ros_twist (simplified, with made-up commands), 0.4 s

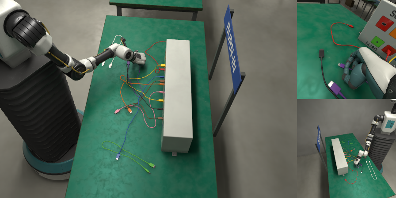R 555 -304 1, 16 24 -96, 82 -57 -1, 0, tips 18 37 105, 20 48 106, 7 44 63, -10 42 57, -22 42 51. Base. Camera -389 -1089 1344, 46 34 -82, 62 -78 3

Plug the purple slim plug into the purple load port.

twist: {linear: {x: 0.000, y: -0.002, z: 0.000}, angular: {x: 0.00, y: 0.00, z: 0.00}}
gripper: {position: 0.000}
thumb: {thumb_x: 0.000, thumb_y: 0.000, thumb_z: 0.000}
index: {index_x: 0.001, index_y: -0.003, index_z: 0.001}
middle: {middle_x: 0.000, middle_y: 0.000, middle_z: 0.000}
ring: {ring_x: 0.000, ring_y: 0.000, ring_z: 0.000}
little: {little_x: 0.000, little_y: 0.000, little_z: 0.000}
cmd_vel: {linear: {x: 0.000, y: 0.000}, angular: {z: 0.000}}
